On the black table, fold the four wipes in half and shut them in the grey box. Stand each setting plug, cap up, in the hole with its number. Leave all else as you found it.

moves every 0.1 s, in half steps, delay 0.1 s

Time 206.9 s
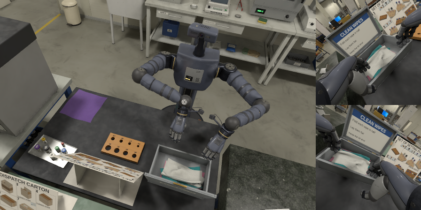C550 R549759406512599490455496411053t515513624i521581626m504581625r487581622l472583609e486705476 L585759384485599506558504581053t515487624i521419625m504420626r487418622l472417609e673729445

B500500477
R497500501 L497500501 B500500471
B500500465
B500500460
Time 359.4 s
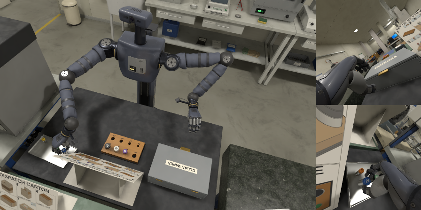C550 R375787393500600500413500451026t515526624i524566625m506566625r490540566l478540559e375721482 L567760419495569428504572569050t515485624i521421626m504421625r488420622l473418610e617689505

Rt500504500i500495500m500495500
Rt500498500i500499500m500494500
Rt500506499i499497499m500497499r500500499
Rt502517495i499492497m499494496r500500497l501500498
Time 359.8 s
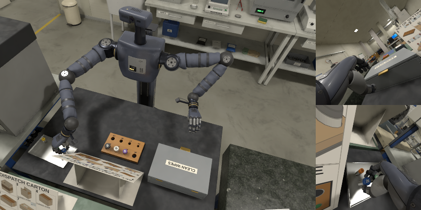C550 R375787393500600500413500451022t515526625i524563626m506561626r490540566l478540559e375721482 L567760419495569428504572569050t515485624i521421626m504421625r488420622l473418610e617689505

Rt502522494i499491497m499493496
Rt502520494r500500497l501500497
Rt502520494i498489497m500492497r500500497
Rl500500498
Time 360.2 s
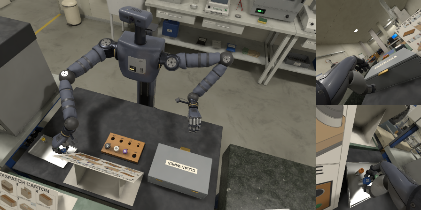C550 R375787393500600500413500451018t515529624i524562625m506561625r490540563l479540557e375721482 L567760419495569428504572569050t515485624i521421626m504421625r488420622l473418610e617689505

Rt502520493i498488496m500491496r500500497l500500498
Rt502521493l500500498
R500494500t502522493i497488496r500501497l500501498
R500480500m500490496r500501497l500501498
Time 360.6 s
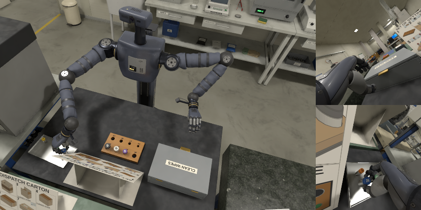C550 R375787393500600500413500451017t515529624i525562625m506561625r490540560l479540554e375721482 L567760419495569428504572569050t515485624i521421626m504421625r488420622l473418610e617689505

R500466500t503523492i497487496l500501498
R499454502r500501498l500501498
R503446506t503525491i498486495m500489495
R507440511t503527490i498484494m500488494r500501499
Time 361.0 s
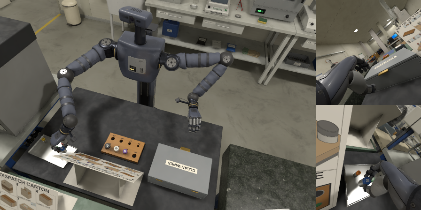C550 R375780394500600500413500451017t515529624i524562626m506561625r490542557l478541552e373718482 L567760419495569428504572569050t515485624i521421626m504421625r488420622l473418610e617689505

R517452522500496500500r499501499
R530472536500490500500i497485494
R543488549501482498500
R556492558501474498500
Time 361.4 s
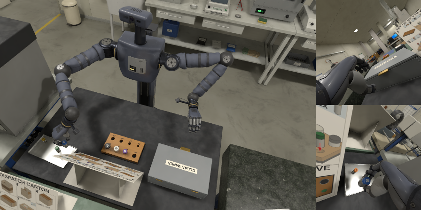C550 R380771400500600500416499446017t515529624i525562625m507561625r490542556l478542551e369713486 L567760419495569428504572569050t515485624i521421626m504421625r488420622l473418610e617689505

R564494556500470500500
R567494544500470500500
R566496522500474500500 L500500500
R563500502503482499500
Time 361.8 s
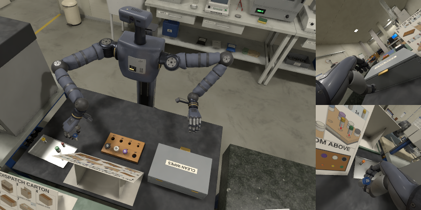C550 R394770410500600499429499429017t515529624i525562625m507561625r489542556l478542551e363712493 L567760419495569428504572569050t515485624i521421626m504421625r488420622l473418610e617689505

R564500489503486499500
R567500484501488498500
R570498483500488500500
R575498483500488500500
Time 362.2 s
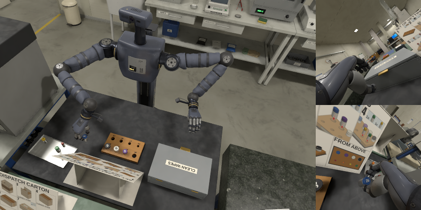C550 R408770408500600500437500422017t515529624i525562625m507561625r489542556l478542551e368712487 L567760419495569428504572569050t515485624i521421626m504421625r488420622l473418610e617690505

R577498480498488499500
R579500479498488499500
R582500478500490500500
R582500478500490500500
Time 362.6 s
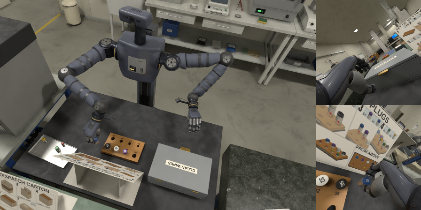C550 R426770404500600500445500417017t515529624i525562625m507561625r489542556l478542551e377713479 L567760419495569428504572569050t515485624i521421626m504421625r488420622l473418610e617690505

R585500478500490500500t504527490r500501500
R585500478500492500500
R584498479498494499500
R582498478498494499500
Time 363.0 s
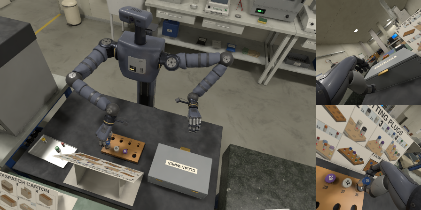C550 R444771399500600500450500413017t515529624i525562625m507561625r490543556l478542551e390713470 L567760419495569428504572569050t515485624i521421626m504421625r488420622l473418610e617690505

R582500478500494500500
R582500478500494500500
R578500481
R573500482498498499500
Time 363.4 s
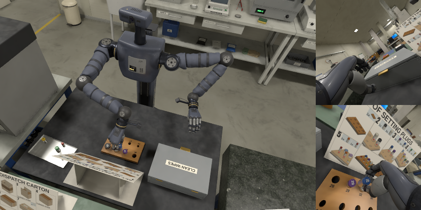C550 R462771394500600500454500411017t515529624i525562625m507561625r490543556l478542551e406714464 L567760419495569428504572569050t515485624i521421626m504421625r488420622l473418610e617690505

R567504484498498499500t505528489e570514488
R563506483
R552516486
R535526492
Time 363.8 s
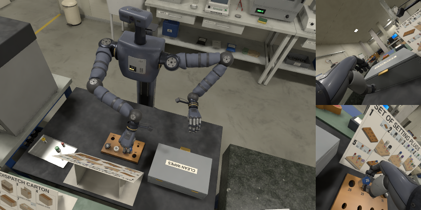C550 R477772390500600500455500411017t516530624i525562625m507561625r490543556l478542551e422716461 L567760419495569428504572569050t515485624i521421626m504421625r488420622l473418610e617689505

R518534497
R505534499
R500524500
hold
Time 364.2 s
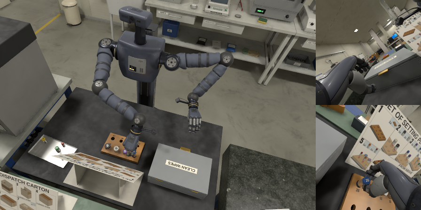C550 R481779389500600500455500411017t516530624i525562625m507561625r490543556l478542551e428719461 L567760419495569428504572569050t515485624i521421626m504421625r488420622l473418610e617689505

hold
hold
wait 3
R499500502t503528489i496483494
R499504502499500497500t503529488
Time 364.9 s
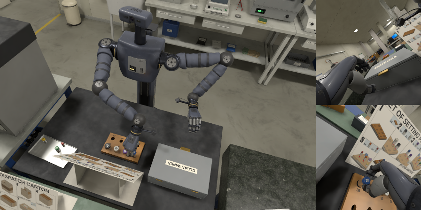C550 R481780389500600500455500411017t516530624i525562625m507561625r490543556l478542551e428720461 L567760419495569428504572569050t515485624i521421626m504421625r488420622l473418610e617689505

R497506501m499487494
R498506499i497482493
R502506501
R502506501
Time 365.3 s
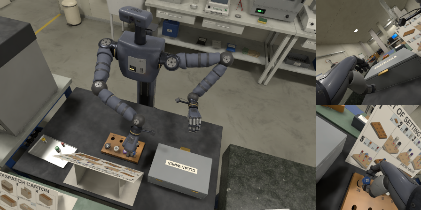C550 R480781389502600499455500411017t516530624i524563626m507561625r490543556l478542551e428721462 L567760419495569428504572569050t515485624i521421626m504421625r488420622l473418610e617689505

R500506500
R500508500
hold
R500508500
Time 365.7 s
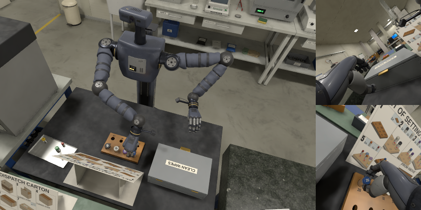C550 R481782389501600499455500411017t516530624i525563626m507561625r490543556l478542551e428721462 L567760420495569428504572569050t515485624i521421626m504421625r488420622l473418610e618689505

hold
hold
hold
R499508502
R499512502
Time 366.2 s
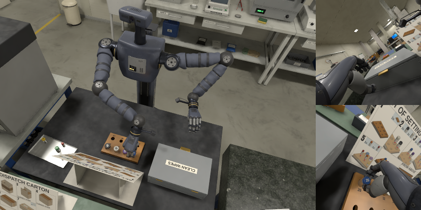C550 R481783389502600499455500411017t516530624i525563626m507561625r490543556l478542551e428721462 L567760419495569428504572569050t515485624i521421626m504421625r488420622l473418610e617689505

R500514500
R500516500
R499520502
R499522502
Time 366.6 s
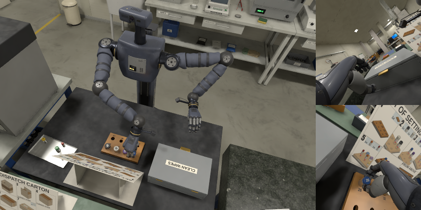C550 R481783389502600499455500411017t516530624i525562625m507561625r490543556l478542551e428722462 L567760420495569428504572569050t515485624i521421626m504421625r488420622l473418610e617689505

R499522502
R499522502
R499524502
R499526502
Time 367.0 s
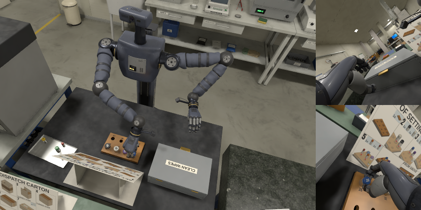C550 R481785389502600499455499411017t516530624i525562625m507561625r490543556l478542551e428723462 L567760420495569428504572569050t515485624i521421626m504421625r488420622l473418610e617689505

R499526502
R499524502
R499524502
R499526502e504524505
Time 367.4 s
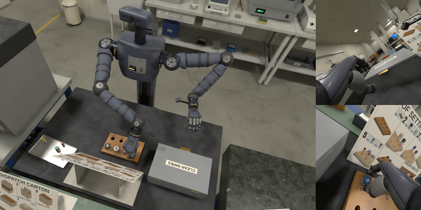C550 R481787389502600498455499411017t516530624i525562625m507561625r490543556l478542551e429723462 L567760420495569428504572569050t515485624i521421626m504421625r488420622l473418610e617689505

Rt502529488i497484494m499486493
hold
hold
R499516502
R499508502
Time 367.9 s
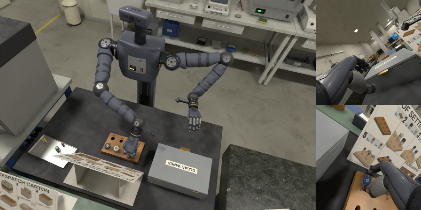C550 R481787389502600498455499411017t516529624i525562625m507560624r490543556l478542551e429725462 L567760420495569428504572569050t515485624i521421626m504421625r488420622l473418610e617689505

R500502500
R497496501
R497496501
R499496502
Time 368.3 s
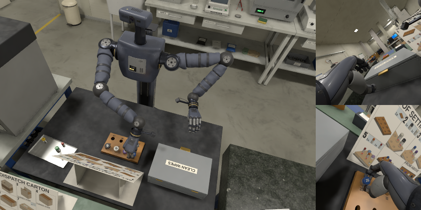C550 R481786389502600499455500411017t516529624i525562625m507561625r490543556l478542551e428725462 L567760419495569428504572569050t515485624i521421626m504421625r488420622l473418610e617690505

hold
R497496501
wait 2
L497500501
R497500501t502522492i497488496m498489495
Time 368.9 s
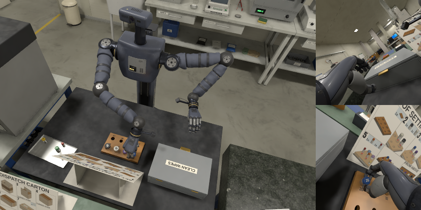C550 R481786389501600499455500411017t516529624i525562625m507561625r490543556l478542551e428725462 L567760419495569428504572569050t515485624i521421626m504421625r488420622l473418610e617689505

Rt500508498i499496499m499496499
Rt500499500i500501500m500501500
Rt500498500i500502500m501503500
Rt500497500i500503500m501504500
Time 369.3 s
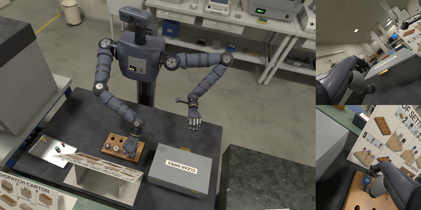C550 R481786389501600499455500411019t516528624i526563626m506561625r490543556l478542551e428725462 L567760419495569428504572569050t515485624i521421626m504421625r488420622l473418610e618690505

Rt500497500i500504500m501505500
Rt499494500i499507500m500508500r500498503l500499501
R502500501t499496500r500499503l501498505 L502500501
Rt499498500m499504500r500498507l500499504
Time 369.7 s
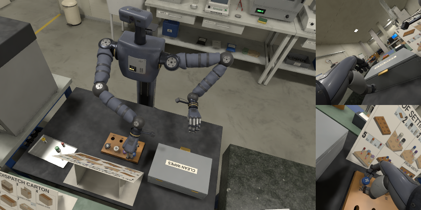C550 R480786389501600499455500411029t516524624i525568626m508567625r490543557l478541551e428725462 L567760419495569428504572569050t515485624i521421626m504421625r488420622l473418610e617690505

Ri499501500r500500504l500499503
Rr500500504l500500502
Rr500500502
Rr500500502l501500502
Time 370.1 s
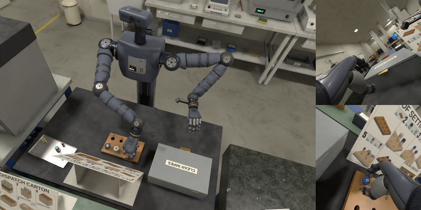C550 R480786389501600499455500411035t515522624i524572626m507571625r490541563l478540556e428725462 L567760419495569428504572569050t515485624i521421626m504421625r488420622l473418610e617690505

Rr500500502
Rl501500502
R500496500r500499501
R500482500r500499501
R500468500
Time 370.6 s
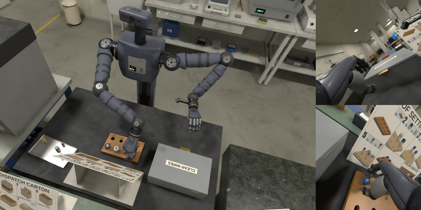C550 R481786389501600499455500411035t515522624i524572626m507571625r490541566l479540559e428724462 L567760419495569428504572569050t515485624i521421626m504421625r488420622l473418610e617689505

R493460500
R482458503l500499501
R458464508501500503500
R433472512
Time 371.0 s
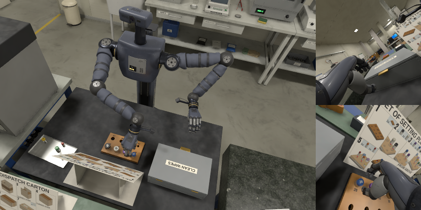C550 R478777390501600499455500411035t515522624i524572626m507571625r490540566l479539560e425720462 L567760419495569428504572569050t515485624i521421626m504421625r488420622l473418610e618689505

R419484515502502501500 L497498501
R417492519502504501500i500499499e421498516
R416498521502506501500t500505500i499497500m500498500r500500499l500501499e426504519
R417498519500508500500t500499500i499500500m500501500r501500500
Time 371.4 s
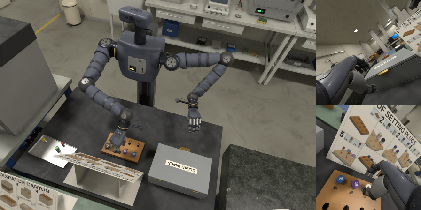C550 R460774394500600500453500412034t515522624i524571625m507571625r490540566l478539560e409718463 L567760419495569428504572569050t515485624i521421626m504421625r488420622l473418610e617689505

R417496519500512500500t500506500i500497500m500497500r500500499
R413498521500514500500t500499500i501501500m500501500r500500501l501500501
R412498523500516500500
R412498523502516501500
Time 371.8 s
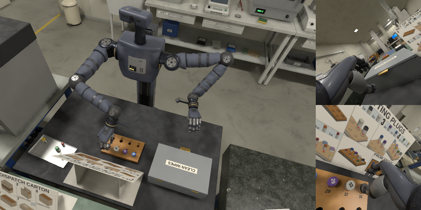C550 R442774398500600499445499416030t515525624i524570625m507570625r490540566l479539559e394717469 L567760419495569428504572569050t515485624i521421626m504421625r488420622l473418610e618689505

R412498523503518499500
R413500521500520500500i500499500r500500499
R415500522500520500500i499500500
R416500521500520500500
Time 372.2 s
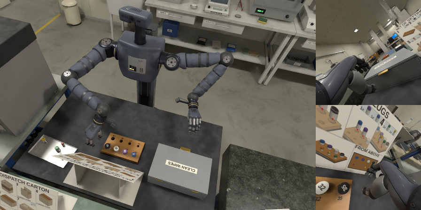C550 R422773403500600499434500425033t515523624i524570625m507571625r490540566l479539560e381716476 L567760419495569428504572569050t515485624i521421626m504421625r488420622l473418610e617689505

R417498519500520500500
R418498517502520501500
R419500513502522501500
R419500508500524500500
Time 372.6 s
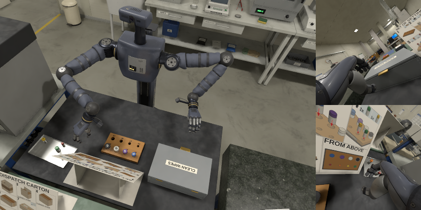C550 R404773407500600500423500436033t515523624i523571625m507571625r490540566l479539560e372715484 L567760419495569428504572569050t515485624i521421626m504421625r488420622l473418610e617689505

R417502500500528500500
R413502491500534500500
R415504483500534500500
R418504478500532500500
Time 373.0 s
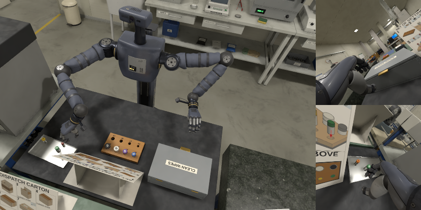C550 R385773406500600500410500456033t515523624i523571625m507571625r490540566l479539560e368715488 L567760419495569428504572569050t515485624i521421626m504421625r488420622l473418610e618689505

R426506475500526500500
R435506476499520502500
R449508477499512502500
R459510479
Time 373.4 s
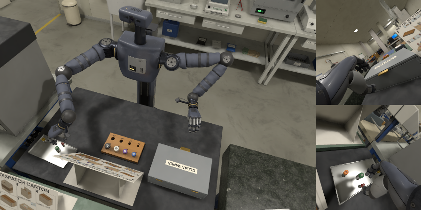C550 R370775401500600500404500473033t515523624i523571625m507571625r490540566l479539560e370716485 L567760419495569428504572569050t515485624i521421626m504421625r488420622l473418610e618689505

R472518481
R479526485
R489524491
R498518496
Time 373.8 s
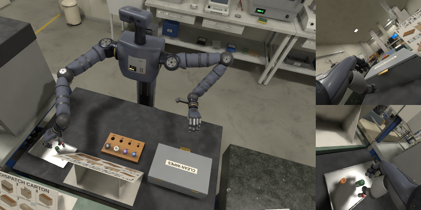C550 R364779397500600500404500473033t515523624i523571625m507571625r490540566l479539560e373718483 L567760419495569428504572569050t515485624i521421626m504421625r488420622l473418610e618689505

R500518500
R502518501
R500520500
R500520500
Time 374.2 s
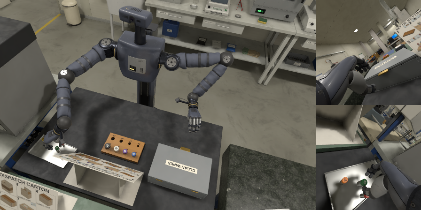C550 R364783397500600500404500473033t515523624i523571625m507571625r490540566l479539560e374719483 L567760419495569428504572569050t515485624i521421626m504421625r488420622l473418610e618689505

R500518500
R500514500
R500508500
R500504500
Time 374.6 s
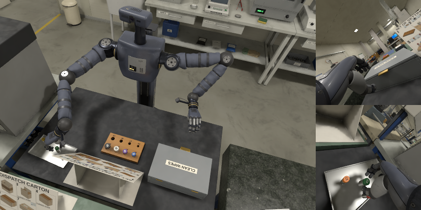C550 R364787397500600500404500473033t515523624i523571625m507571625r490540566l479539560e375721482 L567760419495569428504572569050t515485624i521421626m504421625r488420622l473418610e617689505

hold
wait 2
Rt500504500i501495500m500496500
hold
Ri500495500m500496500
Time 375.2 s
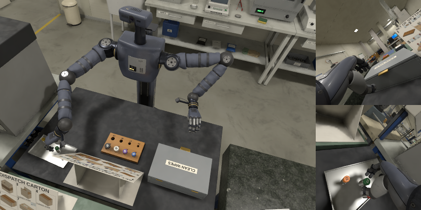C550 R364787397500600500404500473031t515524624i523570625m507570625r490540566l479539560e375722482 L567760419495569428504572569050t515485624i521421626m504421625r488420622l473418610e617689505

Rt500503500i500495500m500495500
Ri500495500
Rt500503500i500495500m500495500
Rt500503500i500495500m500495500
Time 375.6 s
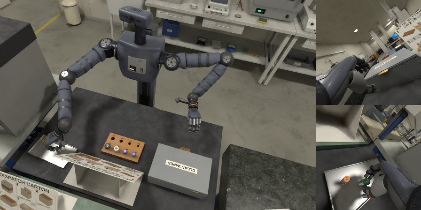C550 R364787397500600500404500473021t515528624i524563625m507564625r490540566l479539560e375722482 L567760419495569428504572569050t515485624i521421626m504421625r488420622l473418610e617689505

Rt500499500i500499500m500495500
Rt500501500i500498500m499500500
Rt501512497i499494498m499497498r500500499l500500498
Rt502523493i498490496m499493496r500500497
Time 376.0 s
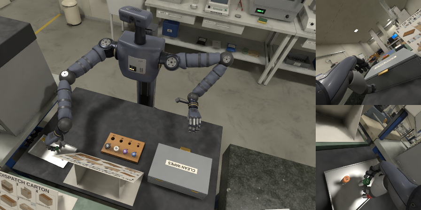C550 R364787397500600500404500473019t515527624i524560626m506560626r490540566l479539560e375722482 L567760419495569428504572569050t515485624i521421626m504421625r488420622l473418610e617689505

Rt503525491i498488495m500490495l500500497
Rt503524492i497487495m500489495r500500497
Ri497486495r500500497l501501497
Rt503524491m499488495r500500497
